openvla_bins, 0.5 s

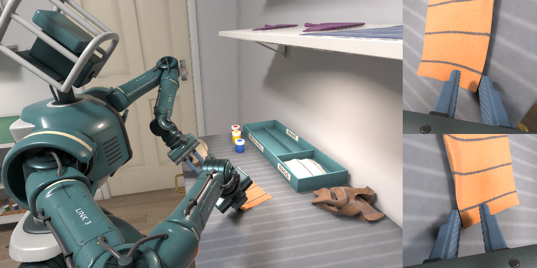R 105 189 729, 34 50 80, 71 -69 13, 25. L 0 121 915, 65 73 22, -71 68 -15, 25. Base. Camera 498, -7 -92 -39

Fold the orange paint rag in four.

114 106 113 119 126 148 83 119 105 115 121 128 148 82 128 128 128
